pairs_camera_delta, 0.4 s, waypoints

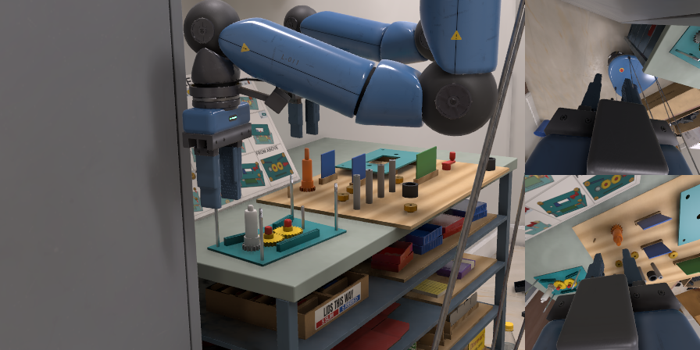R 89 -95 1624, 4 97 24, 75 -18 64, 36. L -57 27 1042, 4 97 24, 51 -23 83, 39. Base. Camera 451, -4 -97 -24

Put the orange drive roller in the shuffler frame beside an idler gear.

R: position x=+6 y=+13 z=+21 rotation rx=+0.4 ry=+0.1 rz=+0.2 | L: position x=+0 y=+0 z=+0 | base forward=+0 left=+0 turn_left=+0.0
